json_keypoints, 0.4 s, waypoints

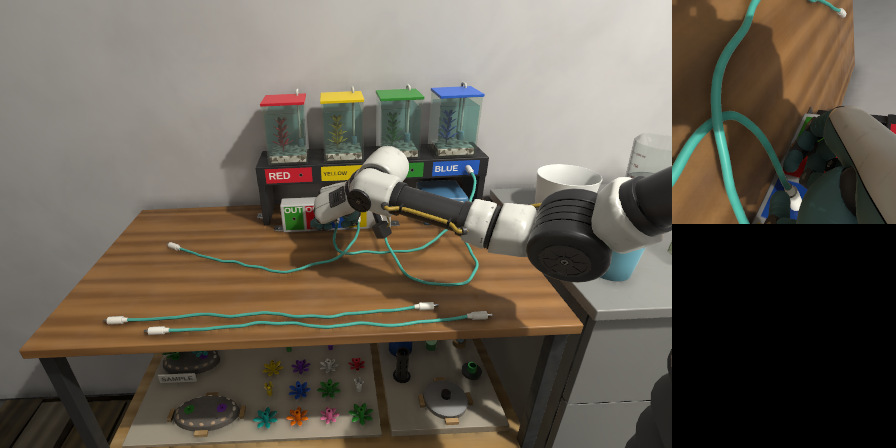R 617 -510 29, 16 -62 -77, 93 36 -10, 8, tips 17 30 107, 18 64 108, 6 43 73, -10 40 66, -21 39 60. Base. Camera 334 230 466, 32 -82 -48, -94 -34 -4
{"arm": {"points": [597.8, -435.9, 120.8, 603.4, -515.5, 30.0, 629.9, -505.2, 27.1], "thumb": [17.0, 30.2, 107.0], "index": [17.6, 63.8, 108.1], "middle": [6.3, 43.5, 73.1], "ring": [-10.0, 40.1, 66.2], "little": [-21.4, 38.8, 59.9]}, "base": [0.0, 0.0, 0.000]}

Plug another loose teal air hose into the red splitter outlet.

{"arm": {"points": [589.3, -423.7, 126.5, 593.0, -504.4, 36.3, 623.3, -492.6, 32.9], "thumb": [17.0, 27.2, 107.0], "index": [16.6, 66.9, 108.1], "middle": [6.3, 43.6, 74.0], "ring": [-10.0, 40.2, 65.7], "little": [-20.4, 39.3, 59.4]}}
